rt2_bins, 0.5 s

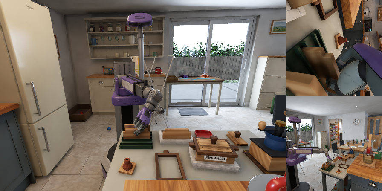R 688 86 56, -7 -60 -80, 99 -11 0, 8, tips 15 35 122, 23 58 122, 7 57 123, -8 31 74, -17 31 65. Base. Camera 1366 69 458, -96 8 -28, 9 100 -2

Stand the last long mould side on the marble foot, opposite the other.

0 126 146 169 131 137 129 255 128 129 128 128 128 128 128 128 128 128 127 124 127 127 124 128 128 128
